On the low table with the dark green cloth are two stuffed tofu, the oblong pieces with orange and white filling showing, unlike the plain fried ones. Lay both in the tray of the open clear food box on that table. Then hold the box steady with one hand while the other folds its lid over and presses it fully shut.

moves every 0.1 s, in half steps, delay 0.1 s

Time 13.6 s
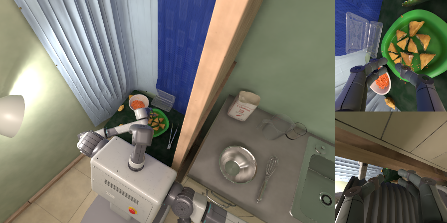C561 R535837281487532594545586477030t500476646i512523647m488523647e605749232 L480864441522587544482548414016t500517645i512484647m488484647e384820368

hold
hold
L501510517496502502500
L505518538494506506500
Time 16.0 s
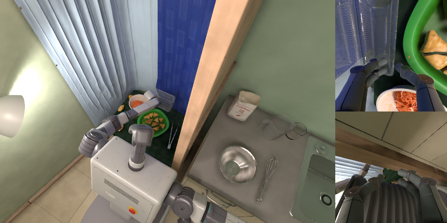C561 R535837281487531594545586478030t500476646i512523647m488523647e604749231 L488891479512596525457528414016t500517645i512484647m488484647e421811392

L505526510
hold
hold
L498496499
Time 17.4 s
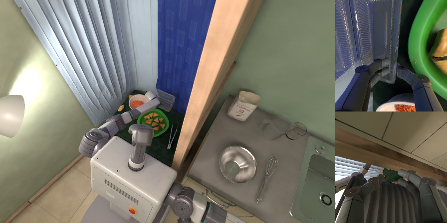C561 R535836281487531594545586478030t500476646i512523647m488523647e604748231 L489897481512596525457527414002t500510646i512491647m488491647e428809392

L494476491518498490500t500492496i500507496m500506496
L489462484526498485500t500490495i500508496m500508496e415530473
L488450478528500485500
L484440469531502484500t500491496i500507497
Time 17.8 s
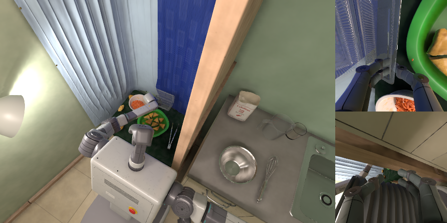C561 R535836281487531594545586478030t500476646i512523647m488523647e604748231 L488892480517592535460539417000t500508645i512493646m488493646e417813389

L480434460528500485500m500508497
L470442442521500489500
L465456427513500494500
L458470415
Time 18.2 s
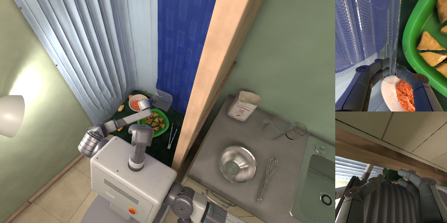C561 R535836280487531594545586478030t500476646i512523647m488523647e604748231 L484880471525582551464557426000t500508644i512493646m488493646e398818379

L457478410
L454480410e429490458
L458482415e434486462
L467484435e452488470
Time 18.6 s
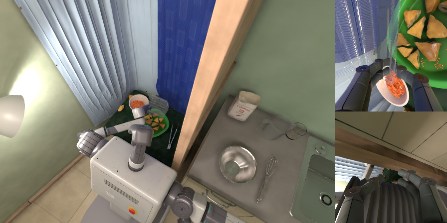C561 R535836281487531594545586478030t500476646i512523647m488523647e604748231 L476875453526580553464560428000t500508644i512493646m488493646e381817369

L480490457e470492479
L489494476
hold
hold
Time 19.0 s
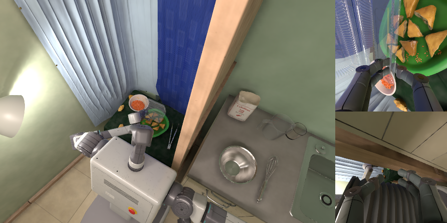C561 R535836281487531594545586478030t500476646i512523647m488523647e604748232 L471873443526580553464560428000t500508644i512493646m488493646e374815364

hold
R498494499 L500492500e506502494
R498482499501500498500e495478492 L500476500501500498500e513498480
R498464499e492456483 L502458501e521486466
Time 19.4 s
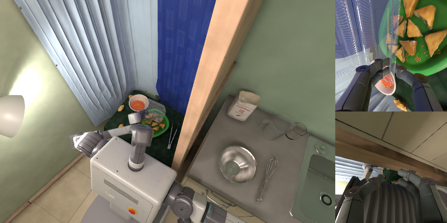C561 R535836281487531594545586478030t500476646i512523647m488523647e604748231 L471873443526580553464559428000t500508644i512493646m488493646e374815364

R498450499e488440481 L499442502e526474462
R498442499e489432484 L497438501e527468465
R498448499500500500500e490438482 L498448499500500500500e523466470
R499452502e488442481 L500454500e522464476
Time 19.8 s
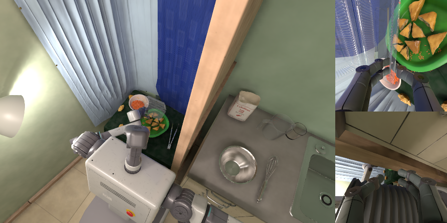C561 R535827281487530595546586479030t500476646i512523647m488523647e602738228 L471862444527580554465560428000t500508644i512493646m488493646e378811357

R500458500e489448479 L498460499e520462479
R498456499e488446481 L498456499e520460479
R498456499e488448478 L498458499e521460478
R498458499e488450478 L497462498e523462479
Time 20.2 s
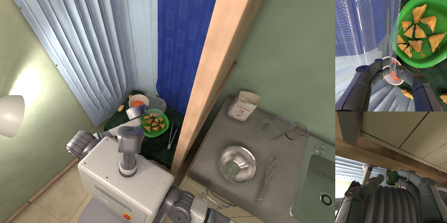C561 R535818281487530595546586479030t500476646i512523647m488523647e600726224 L471853444527580554465560428000t500508644i512493646m488493646e382803352

R498458499e488450478 L498466496e524462477
R497466498e487456475 L498474496499500502500e526462476
R497482498497500501500e488474481 Le528476477
L498498499
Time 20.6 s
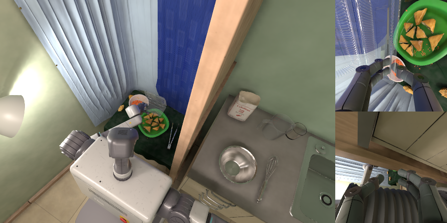C561 R535810281487530595546586479030t500476646i512523647m488523647e597716219 L471846443527580554465560428000t500508644i512493646m488493646e386795347

hold
hold
hold
L495496497
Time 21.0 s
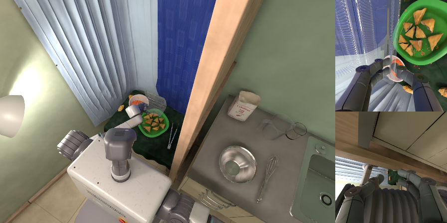C561 R535810281487531594546586478030t500476646i512523647m488523647e596715218 L471847443526580553464560428000t500508644i512493646m488493646e388794345

L486506489500506500500
R498498499 L473518479500516500500
L458534465498526499500
L446546455499532497500
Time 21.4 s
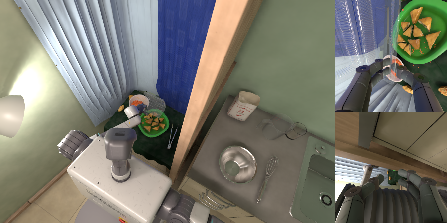C561 R535810280487531594546586478030t500476646i512523647m488523647e596715218 L468849441529580552461559430000t500508644i512493646m488493646e384793344

R497496501 L436556448501538498500
L435556445500540500500
L435556445500538500500
L435558445500538500500
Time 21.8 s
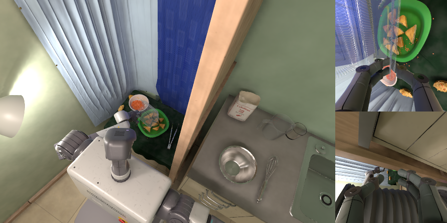C561 R535810281487531594546586478030t500476646i512523647m488523647e596715218 L457860431541580543444560442000t500508644i512493646m488493646e367785342

L437558447498540499500
L437556449498540499500
L448550458500532500500
L462546467500524500500
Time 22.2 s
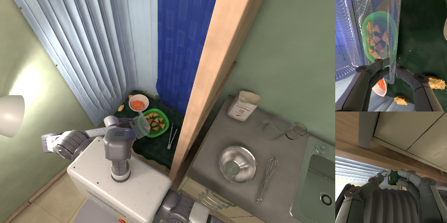C561 R535810281487531594546586478030t500476646i512523647m488523647e596715218 L444872420552580530431560459000t500508644i512493646m488493646e354774348

L472550473500514500500
L478554475
L485558474
L488556481
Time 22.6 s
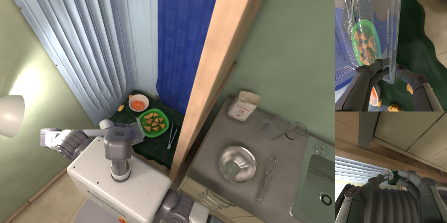C561 R535810281487531594546586478030t500476646i512523647m488523647e596715218 L438883413555580524426560468000t500508644i512493646m488493646e353771352

L493546489
L497534493
L498528496
L498524499
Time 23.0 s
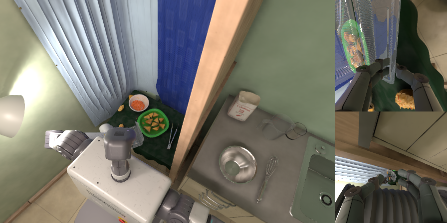C561 R535810281487531594546586478030t500476646i512523647m488523647e596715218 L436894410555580524426560468000t500508644i512493646m488493646e358775352

L500516500
hold
hold
hold
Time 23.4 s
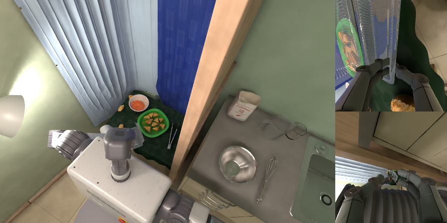C561 R535810281487531594546586478030t500476646i512523647m488523647e596715218 L436897410554580524426560468000t500508644i512493646m488493646e360777353

hold
hold
L500496500
Lt500492497m500508496
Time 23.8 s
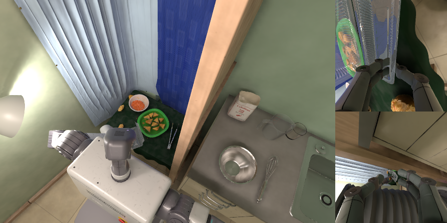C561 R535810281487531594546586478030t500476646i512523647m488523647e596715218 L436897410554580524426559468000t500508644i512493646m488493646e360777353

hold
hold
hold
hold
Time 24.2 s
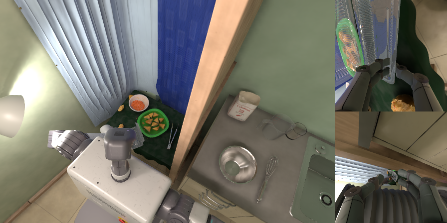C561 R535810281487531594546586478030t500476646i512523647m488523647e596715218 L436897410554580524426559467000t500508645i512493646m488494646e360777353

hold
hold
Lt500496498i500504498m500504498
L498496499t500501500i500501500m500501500
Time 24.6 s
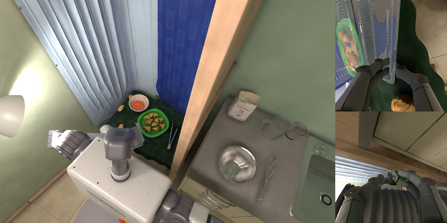C561 R535810281487531594546586478030t500476646i512523647m488523647e596715218 L436897410554580524426559468000t500508645i512493646m488493646e360777353

Li500499500m500499500
Lt500501500i500498500m500498500
L501496498t500502500i500497500m500498500
Lt500503500i500497500m500497500
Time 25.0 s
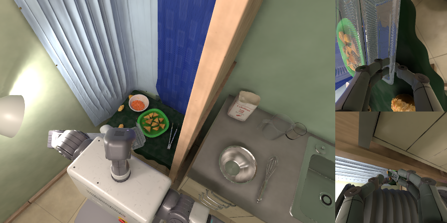C561 R535810281487531594546586478030t500476646i512523647m488523647e596715218 L436897410554580524426559468001t500510645i512492647m488492646e360777353

Lt500509500i500491500m500491500
Lt500509500i500490500m500490500
hold
Lt500506501m500495500
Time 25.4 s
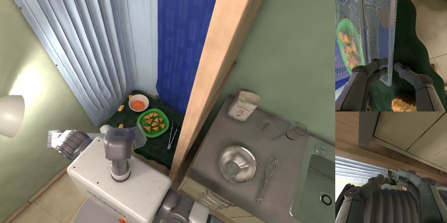C561 R535810281487531594546586478030t500476646i512523647m488523647e596715218 L436897410554580524426559467011t500515645i512487646m488487646e360777352

hold
Lt500506501
L498498499t500506502
L497496498t500507502
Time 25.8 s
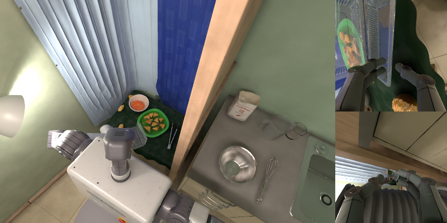C561 R535810281487531594546586478030t500476646i512523647m488523647e596715218 L437897410555580524427560468020t500518644i512480646m488480646e360777352

L495494497t500507502
L495492497
L489486495
L476476490t500504501
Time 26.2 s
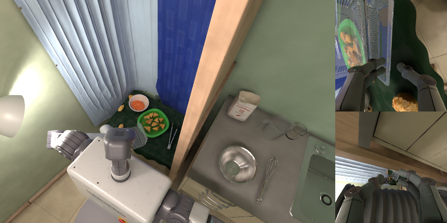C561 R535810281487531594546586478030t500476646i512523647m488523647e596715218 L436896410554580524426559468025t500522645i512480646m488480646e359776352

L464466487t500499500
L459462482t500497499
L469460485495492497500t500496499
L480464490485474493500
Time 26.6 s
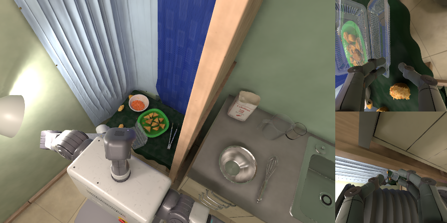C561 R535809281487531594546586478030t500476646i512523647m488523647e596715218 L430890408554581524426559468027t500524646i512480646m488480646e352771350

L492464497479458489500
L497462501472448488500
L499458502471444487500
L499460502472446488500
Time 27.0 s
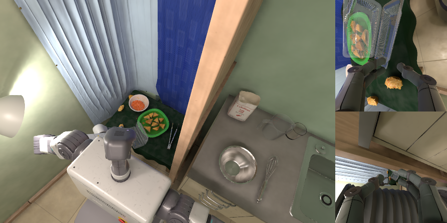C561 R535810281487531594546586478030t500476646i512523647m488523647e596715218 L427883407553581526442557442024t500522645i512480646m488480646e347770341

L499466502476452490500
L499474502483464494500
L499486502490480496500
L500494500497492498500
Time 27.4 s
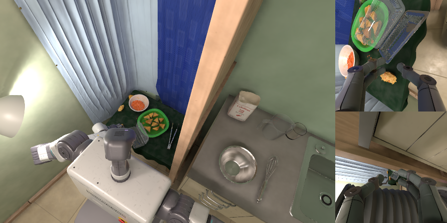C561 R535810281487531594546586478030t500476646i512523647m488523647e596715218 L427876407549582529470548418024t500521645i512480646m488480646e348773330

hold
L498498499
hold
hold
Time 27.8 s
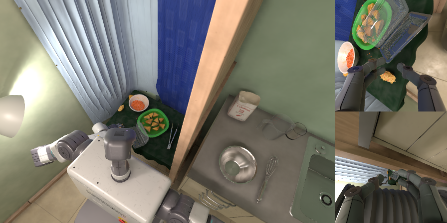C561 R535810281487531594546586478030t500476646i512523647m488523647e596715218 L427876407549582530473547416024t500521645i512480646m488480646e348773329

hold
hold
hold
hold
hold
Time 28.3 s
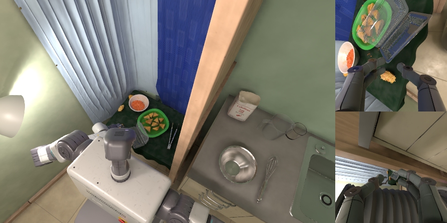C561 R535810281487531594546586478030t500476646i512523647m488523647e596715218 L427876407549582530473547416024t500521645i512480646m488480646e348773329

hold
hold
hold
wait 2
R487490513505500508500 L496500502496490495500t500503500i500497500m500497500
